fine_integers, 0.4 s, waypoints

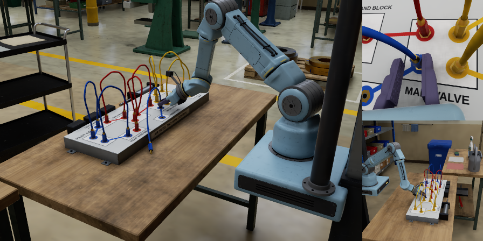R 657 -124 74, 82 22 -54, 26 -97 0, 26. Base. Camera -180 1164 685, 46 -79 -42, -86 -50 1
65747,-12385,7370,-26266,-3483,-14455,2629,0,0,0

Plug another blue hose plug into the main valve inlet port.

64451,-12854,9612,-26393,-3303,-14322,2630,-6,7,2
